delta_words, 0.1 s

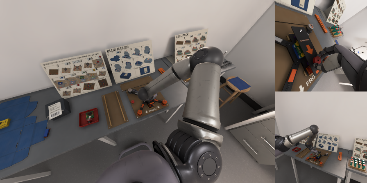R 96 592 347, 0 100 0, 73 0 68, 18, tips 12 22 104, 20 53 104, 5 51 105, -9 36 47. Base. Head -22 55. Camera 665, 0 82 57, 100 0 0

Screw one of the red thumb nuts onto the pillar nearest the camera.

R left 2 near 1 cw 40 close 15t504515496i499496499m500494497r500500500 B500500500
